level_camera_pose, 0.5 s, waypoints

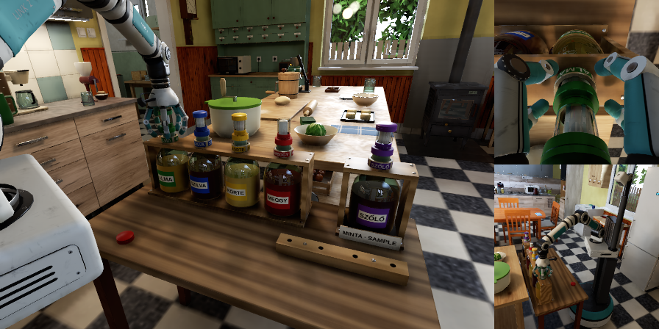R -288 255 908, 0 100 0, -21 0 98, 78, tips 0 -47 147, 45 -15 147, 27 38 146, -28 38 146, -44 -15 146. Base. Camera 491, -1 40 92, 100 3 0
R428564477500600500479500598078t500500500i500500500m500500500r500500500l500500500 B500500500

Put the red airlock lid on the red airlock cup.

R428557477500600500479500598070t500505500i495502500m498497501r503497501l504502501
